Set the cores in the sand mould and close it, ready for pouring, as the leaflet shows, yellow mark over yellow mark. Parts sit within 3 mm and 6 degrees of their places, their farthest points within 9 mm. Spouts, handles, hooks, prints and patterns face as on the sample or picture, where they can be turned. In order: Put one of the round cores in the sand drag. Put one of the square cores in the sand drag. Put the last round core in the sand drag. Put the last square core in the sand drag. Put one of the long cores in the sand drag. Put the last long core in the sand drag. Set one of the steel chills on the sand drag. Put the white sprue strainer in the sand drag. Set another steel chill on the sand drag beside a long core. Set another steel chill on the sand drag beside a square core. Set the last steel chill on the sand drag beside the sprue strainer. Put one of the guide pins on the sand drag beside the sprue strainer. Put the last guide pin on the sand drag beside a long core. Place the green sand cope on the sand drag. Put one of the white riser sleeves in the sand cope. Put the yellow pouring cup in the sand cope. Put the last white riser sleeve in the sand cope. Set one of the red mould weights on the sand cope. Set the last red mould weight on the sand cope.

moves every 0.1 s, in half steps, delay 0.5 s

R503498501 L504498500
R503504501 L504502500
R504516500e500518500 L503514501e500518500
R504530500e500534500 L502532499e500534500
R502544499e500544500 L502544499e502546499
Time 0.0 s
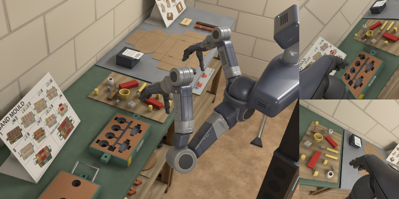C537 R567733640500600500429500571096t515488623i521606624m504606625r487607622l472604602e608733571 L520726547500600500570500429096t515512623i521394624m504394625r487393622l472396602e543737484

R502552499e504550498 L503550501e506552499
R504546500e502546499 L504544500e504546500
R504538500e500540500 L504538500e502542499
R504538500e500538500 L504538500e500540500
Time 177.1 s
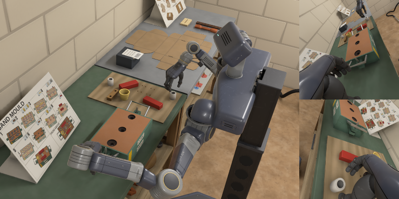C537 R549784658500600500420500440050t515514625i524580625m507579626r490540566l479539559e628777665 L464754489502598517494517402062t515492625i521415626m504415626r487414622l472413609e527737452

R503516501
hold
hold
Rt500504499i500497500m500496499
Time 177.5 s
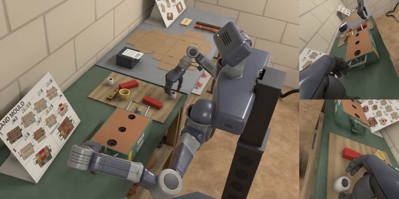C537 R549791658500600500420500440050t515514625i524580625m507579626r490540566l479539559e629782660 L464754489502598517493517402062t515492625i521415626m504415626r487414622l472413609e527737452

Rt500506499i500495500m500494499
Rt500505500i500495500
Rt500504500i500495500m500495500
Rt500503500i500495500m500496500
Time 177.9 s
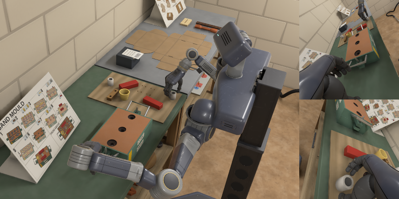C537 R549793658500600500420500440050t515514625i524580625m507579626r490540566l479539559e630783659 L464754489502598517493517402062t515492625i521415626m504415626r487414622l472413609e527737452

Rt499503500i500495500m500496500
Rt499503500i500495500m500496500
Rt500503500i500495500m500496500
Rt500499500i500495500m499500500
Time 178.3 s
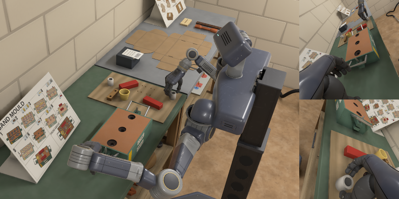C537 R549793658500600500420500440039t516520624i524574625m507573625r490540566l479539559e630783659 L464754489502598517493517402062t515492625i521415626m504415626r487414622l472413609e527737452

Rt500501500i500499500m500499500
Rt501509499i499498499m500497499r500500499l500500499
Rt501514497i499496498m500494498r500500497l501500497
R502498499t501511498i499496499m500496499
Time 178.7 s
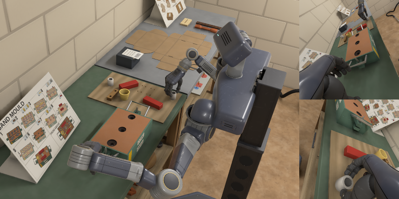C537 R549793658500600500420500440031t515522624i524568625m507568625r490540566l479539559e630783659 L464754489502598517493517402062t515492625i521415626m504415626r487414622l472413609e527737452

R497480495t501511498i499495499m500495498r500500497l501500497
R492460488i499494499m500494498r500500497
R476448470l500500498e475470544
R458442447t500511497r500500497l500500498e455464554
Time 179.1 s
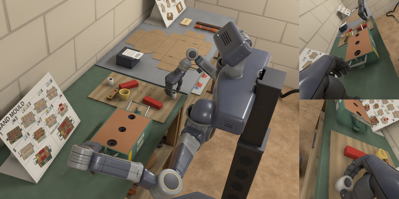C537 R549793658500600500420500440029t515523624i524567625m507568625r490540565l479539558e630783659 L464754489502598517493517402062t515492625i521415626m504415626r487414622l472413609e527737452

R446444433t500512497l500500498e435464553
R442450429501502502500t501513497m499494498r500501497l500501498e423464547
R441456427t501515497i499493498m499493498l500501498e416460542
R442460424t501516496i499492498
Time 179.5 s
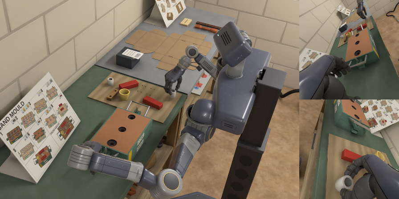C537 R546785654500600500420500440029t515524624i524567625m507568625r490540561l479539555e626779665 L464754489502598517493517402062t515492625i521415626m504415626r487414622l472413609e527736452

R439462423t501517496i499491498m500491497r499501499l500501499
R437464424r499501499
R436468422l500501499
R438472421e400454492
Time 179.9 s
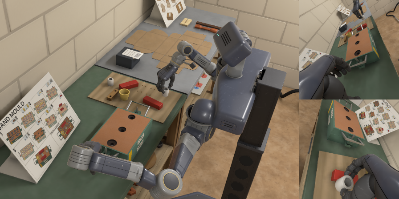C537 R533774639500600501419501441028t515524624i524567625m506568625r491541558l479540552e610770676 L464755489502598517493517402062t515492625i521415626m504415626r487414622l472413609e527737452

R438478421r500501499e404456483
R436484422e407462471
R436492422e413470461
R438500421e420476453
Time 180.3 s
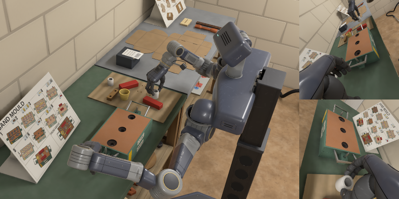C537 R519766621500600501419501441028t515524624i524567625m506567625r490542557l478541551e586760679 L464754489502598517493517402062t515492625i521415626m504415626r487414622l472413609e527737452

R447518435e443492457
R460534451
R478540473
R493540490
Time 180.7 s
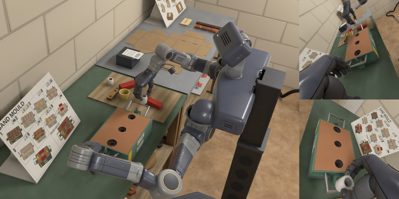C537 R504763603500600501419501441028t515524624i524567625m506567625r490542556l478541551e565751672 L464754489502598517493517402062t515492625i521415626m504415626r487414622l472413609e528737452

R500524500
R504508503
hold
hold
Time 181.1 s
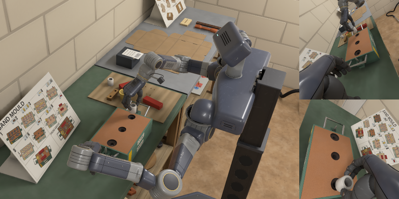C537 R494769592500600501419501441028t515524624i524567625m506567625r490542556l478541551e556751665 L464755489502598517493517402062t515492625i521415626m504415626r487414622l472413609e528736452

R503498501
R504500500
R504502500498500501500
R504506500
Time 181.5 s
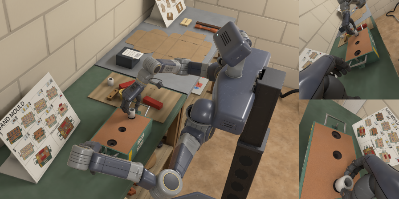C537 R494772591500600501419500441028t515524624i524567625m506567625r490542556l478541551e557754664 L464754489502598517493517402062t515492625i521415626m504415626r487414622l472413609e528736452

R504508500
R503508501
R503508501
R503508501
R503508501
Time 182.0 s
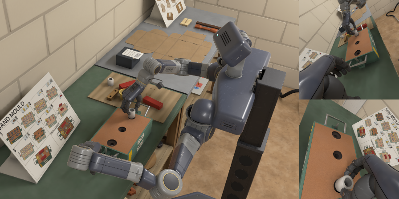C537 R494773591499600500419499441028t515524624i524567625m506567625r490542556l478541551e558754665 L464754489502598517493517402062t515492625i521415626m504415626r487414622l472413609e528736452

R503506501
hold
hold
R503500501
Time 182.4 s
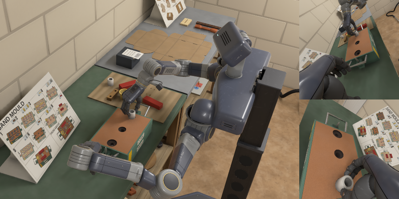C537 R494775591499600500419499441028t515524624i524567625m506567625r490542556l478541551e558756664 L464754489502598517493517402062t515492625i521415626m504415626r487414622l472413609e528736452

hold
R503500501
hold
R503498501
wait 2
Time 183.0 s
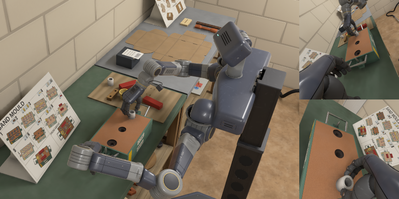C537 R494776591499600500419499441028t515524624i524567625m506567625r490542556l478541551e558756664 L464754489502598517493517402062t515492625i521415626m504415626r487414622l472413609e528737452

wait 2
Rt500508498i499496499m500496499
Rt499500500i500499500m500499500
Rt500499500i500502500m500501500
Rt500498500i500503500m500503500
R503500501t501497500i500504500m500504500
Rt501494500i500508500m500508500r500499502l500499501
Rt500496500r500497503l501497503
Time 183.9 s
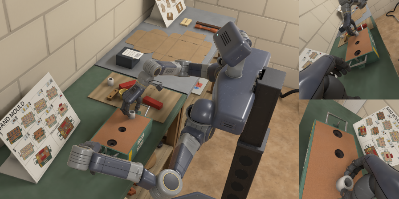C537 R494776591499600500419499441029t514523624i524567625m506567625r490542556l478541551e558756664 L464754489502598517493517402062t515492625i521415626m504415626r487414622l472413609e528736452

Rt500498500r500499506l501498505
Rr500499504
Rr500500503l500500502
R503490501t500493500i500508500m500507500r500500502l500500502
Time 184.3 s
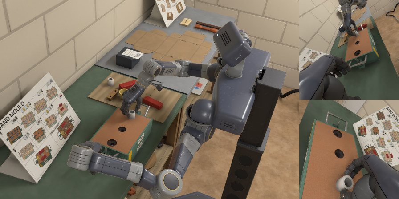C537 R494776591499600500419499441038t515519624i524572626m506573625r490542556l478541551e558756664 L464754489502598517493517402062t515492625i521415626m504415626r487414622l472413609e528736452

R503474501t500487500i500513500m500513500r500500502
R501468515500502500500t500489500m500511500r500500502
R495478538500508500500r500500502l500500502
R490490565500514500500r500500502
